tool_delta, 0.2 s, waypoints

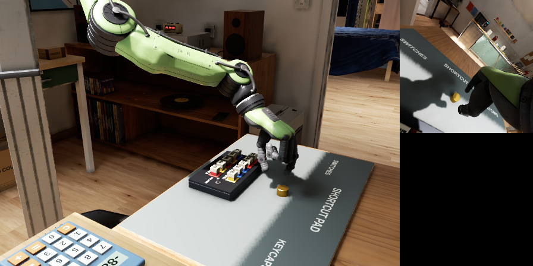R 172 373 716, -1 98 -18, 82 -10 -56, 21, tips 15 22 125, 15 72 125, 7 43 74, -10 40 66. Base. Camera 445, 0 37 93, 100 0 0

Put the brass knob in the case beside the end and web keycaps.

R507518519502499500500t499500499i500500500m500500500r500500500 B500500500
